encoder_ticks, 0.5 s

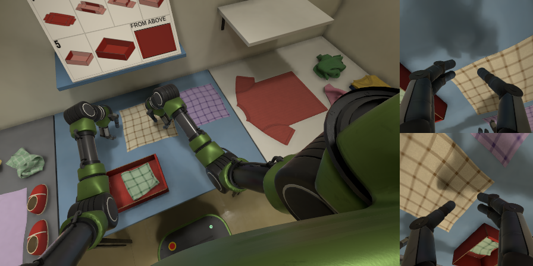R joints -13 20 86 17 -69 154, 626 -61 87, -1 1 -100, -78 -62 0, 40, tips 0 -29 145, 12 28 147, -12 28 147. L joints -3 25 77 22 -68 145, 674 150 80, 0 0 -100, 81 -59 0, 40, tips 0 29 145, 12 -28 147, -12 -28 147. Torso joints 653. Base. Camera 96 -27 842, 46 -21 -86, -41 -91 0
1899,2271,3029,2246,1257,3802,40,0,-29,145,12,28,147,-12,28,147,2012,2332,2924,2299,1269,3697,40,0,29,145,12,-28,147,-12,-28,147,653,0,0,2048

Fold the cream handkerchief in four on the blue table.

1947,2360,2816,2192,1407,3874,40,0,-29,145,12,28,147,-12,28,147,1947,2403,2741,2195,1435,3859,40,0,29,145,12,-28,147,-12,-28,147,653,0,0,2048
